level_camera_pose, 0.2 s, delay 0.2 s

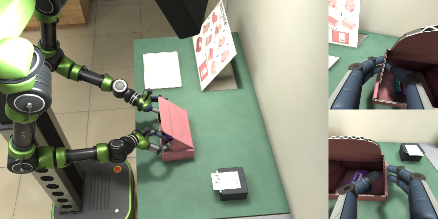R -34 1283 769, 89 43 13, 18 -8 -98, 19, tips 0 -19 144, 12 17 146, -12 17 145. L -27 1296 976, 91 39 14, 17 -4 -98, 0, tips 0 9 143, 12 -5 145, -12 -9 145. Base. Camera 1434, -3 80 59, 100 3 0
R491821442589543513518492402019t500500500i500500500m500500500 L493824494591539514517496402000t500500500i500500500m500500500 B500500500

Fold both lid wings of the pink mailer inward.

R479809441592537511535433435045t500488501i500514501m500513502 L493824494591539514517496401000t500492496i500517491m500503499
